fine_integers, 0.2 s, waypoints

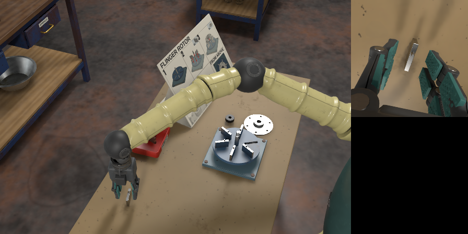R 840 212 881, -1 0 -100, -96 -29 1, 45. Base. Camera 362 901 2030, 28 -66 -70, -93 -37 -2
83987,21220,88094,25237,-18626,-58,4532,0,0,0

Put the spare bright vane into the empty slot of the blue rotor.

83833,21204,85047,24965,-18992,-77,4532,64,3,-7
